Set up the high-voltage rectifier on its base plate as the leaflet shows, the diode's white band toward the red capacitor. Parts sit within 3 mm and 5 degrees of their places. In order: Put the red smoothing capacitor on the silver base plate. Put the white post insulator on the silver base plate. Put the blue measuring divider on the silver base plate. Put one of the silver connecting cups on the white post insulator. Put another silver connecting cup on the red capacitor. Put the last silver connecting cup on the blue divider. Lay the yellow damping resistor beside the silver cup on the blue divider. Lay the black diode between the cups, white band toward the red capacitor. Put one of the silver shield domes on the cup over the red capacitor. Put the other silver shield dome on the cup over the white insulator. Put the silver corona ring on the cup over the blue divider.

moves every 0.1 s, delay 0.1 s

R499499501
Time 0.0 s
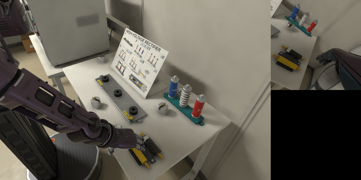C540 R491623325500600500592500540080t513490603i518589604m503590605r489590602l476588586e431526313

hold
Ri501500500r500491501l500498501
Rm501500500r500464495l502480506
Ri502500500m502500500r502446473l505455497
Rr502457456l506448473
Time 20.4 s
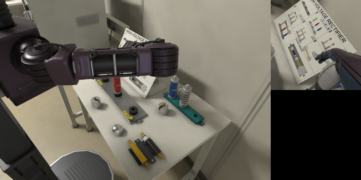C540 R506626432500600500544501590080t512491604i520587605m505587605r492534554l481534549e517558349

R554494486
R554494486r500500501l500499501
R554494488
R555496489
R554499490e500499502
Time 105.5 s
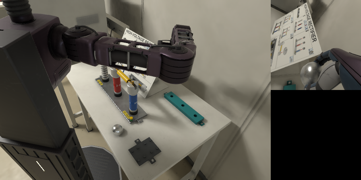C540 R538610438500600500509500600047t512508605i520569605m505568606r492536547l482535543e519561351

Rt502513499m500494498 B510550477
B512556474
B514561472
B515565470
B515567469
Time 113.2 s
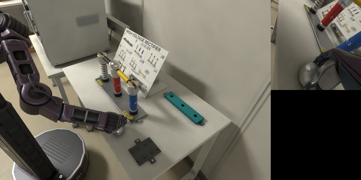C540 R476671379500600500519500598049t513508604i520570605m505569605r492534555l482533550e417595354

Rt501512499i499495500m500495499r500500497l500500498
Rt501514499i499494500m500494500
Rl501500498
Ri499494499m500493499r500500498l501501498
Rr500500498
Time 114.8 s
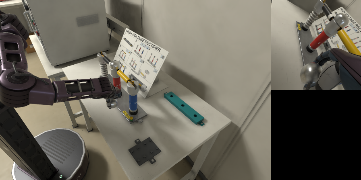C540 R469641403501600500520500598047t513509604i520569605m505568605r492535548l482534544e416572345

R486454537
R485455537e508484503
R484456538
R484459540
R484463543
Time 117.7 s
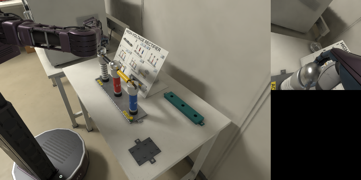C540 R449619479500600500520500598047t513509605i520569605m505569605r491536547l482535543e454564391

hold
hold
R499501500t499510499i500495500m500495499
Rt500503500i500498500m500498500
R499492500t500499500i500501500m500501500
R499481500t500497500i500503500m500503500
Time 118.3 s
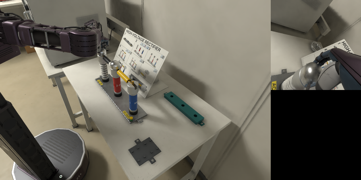C540 R449620479500600500520500598049t513508605i520570605m505569605r491536547l482535543e454564391

R499471500t500495500i500505500m500505500
R499468500t500490500i500511500m500511500r500499503l500499503
R499471500i500509500l500499502
R499476501r500498506l501498505
R499486501t500499500i500501500l500500503
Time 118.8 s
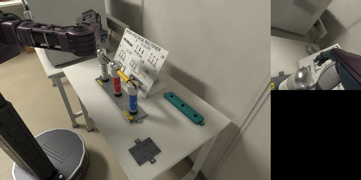C540 R449605479500600500520500598070t513498605i520581605m505581605r491534550l482534545e454562390

Rr500500503
Rr500500503l500500501
Rr500500502l500500501
hold
Rr500500501l500500501 B502497503
B508489511
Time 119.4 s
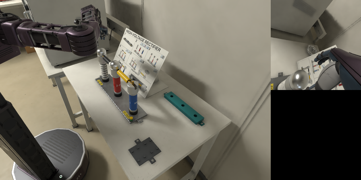C540 R449604479500600500520500598070t513498605i520581605m505581605r491534555l481534549e455561390

B517478522
B526467533
B532459542
B536454547
B538452548
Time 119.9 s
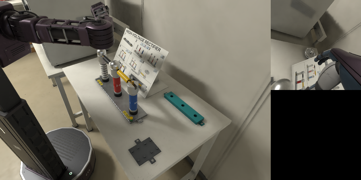C540 R463604498500600500507500600070t513498605i520581605m505581605r491534555l481534549e479561410

B537454546
B533459542
B527467535
B518477524
B509488513
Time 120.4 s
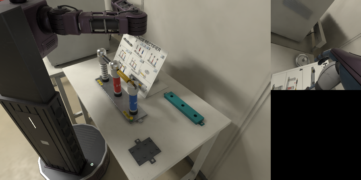C540 R475604521500600499493501600070t513498605i520581605m505581605r491534555l481534549e503561436

hold
hold
hold
hold
hold
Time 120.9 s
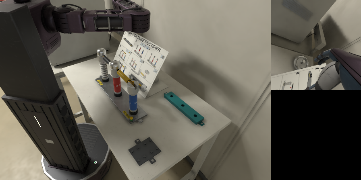C540 R474603521501600500493500600070t513498605i520581605m505581605r491534555l481534549e503561437

hold
hold
R495505507500504500500
R492512516500509500500
R488520526500514500500
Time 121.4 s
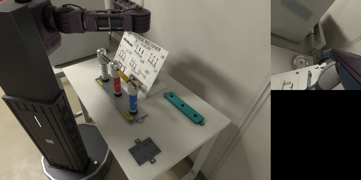C540 R474605523500600500496500600070t513498605i520581605m505581605r491534555l481534549e503562441

R484524532500517500500
R482526535500519500500
R482527536501520500500
R483527535501519499500
R485529534501519499500
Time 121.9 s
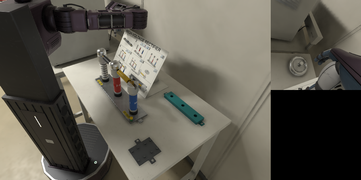C540 R466618539500600499527501596070t513498605i520581605m505581605r491534555l481534549e499569464

R489531533500520499500
R494534531500520500500e478518538
R501537529501520500500e478518532
R508537526501519499500
R513538523501519499500
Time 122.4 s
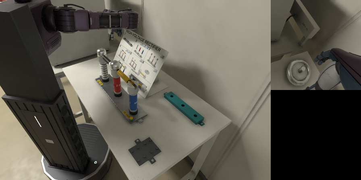C540 R464635555500600499557501582070t513498605i520581605m505581605r491534555l481534549e488578482

R515538521501520499500
R516536519501519500500
R516533517501517500500
R513526513500513499500
R509517509500510499500
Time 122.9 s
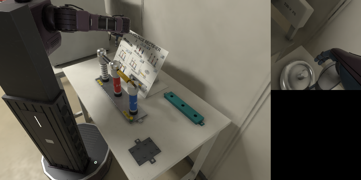C540 R472653566499600500580501560070t513498605i520581605m505581605r491534555l481534549e477588491

R505508504
hold
hold
hold
R499506499t500511500i500488500m500488500l501499501
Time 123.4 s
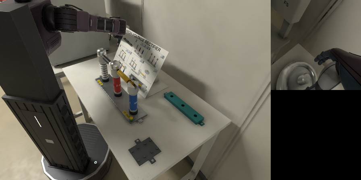C540 R474656567500600500583500555070t513498605i520581605m505581605r491534555l481534549e474589493

R498514498501500500500
R498519497t500511500i500489500m500488500
R499519498t500510500i500488500m500488500
R499514498t500510500i500488500m500488500e495504502
R499507499t500510500i500488500m500488500
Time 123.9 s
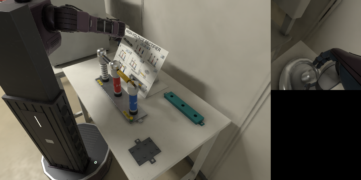C540 R474664567500600500583500555039t513512605i520564606m505564606r491534556l482533550e472593493

Rt500510500i500491500m500489500
Rt500511500m500494500
Rt500501499i499499499m500499499
Rt500505498i499497499m500498498r500500499l500500499
Rt501511496i499494498m500495497r500500497l500500498
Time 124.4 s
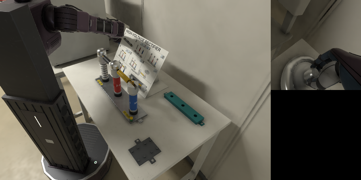C540 R474665567500600500583500555021t513520605i520555605m505554605r491534556l482533550e472593493

R499499500t501514496i499493498m500494497l501500498
Rl501500498
Rt501514497i499491498m500493498r500500498l501501498
Rr500500498
Rt501514496r500500498l500500498
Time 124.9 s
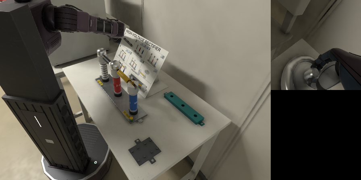C540 R474665567500600500583500555019t513521605i521553605m506553605r492534552l483534546e471593493

hold
Rr500500498l500500498
R498498499
hold
R499498499r500501498l500501499
hold
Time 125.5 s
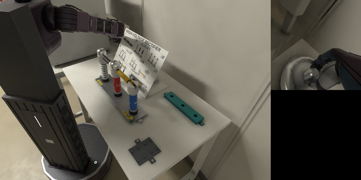C540 R473665567500600500583500555019t513521604i521553606m506553605r492534549l482534544e472593493

hold
R499487499
R499473499500499500500
R500458499500498500500
R501450499500497500500
R503446500500496500500e518472496
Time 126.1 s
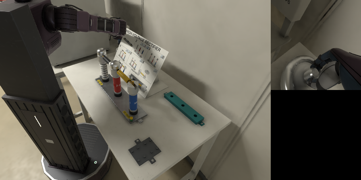C540 R474654567500600501582500557019t513521604i521553606m506553605r492534548l482535544e477587491

R504444501500496500500e517463498
R505445503500496500500e513457501
R505446505500496500500e509452502
R503445508499496500500e503451504
R500445509499496500500
